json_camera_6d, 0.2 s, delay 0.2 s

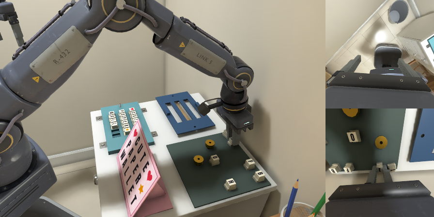R 211 89 696, 17 77 61, -33 -54 78, 17. L -530 -238 803, 0 82 58, 89 26 -37, 110. Base. Camera 1226, -1 -82 -58
{"right": {"position": [0.211, 0.089, 0.696], "rotation": [-0.930, 0.330, -0.164, -0.328, -0.539, 0.776], "gripper": 0.017}, "left": {"position": [-0.530, -0.238, 0.803], "rotation": [0.456, -0.515, 0.726, 0.890, 0.262, -0.374], "gripper": 0.110}, "base": [0.000, 0.000, 0.000]}

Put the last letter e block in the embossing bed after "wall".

{"right": {"position": [0.205, 0.087, 0.690], "rotation": [-0.930, 0.330, -0.163, -0.327, -0.540, 0.775], "gripper": 0.013}, "left": {"position": [-0.530, -0.238, 0.803], "rotation": [0.456, -0.516, 0.725, 0.890, 0.261, -0.374], "gripper": 0.110}, "base": [0.000, 0.000, 0.000]}
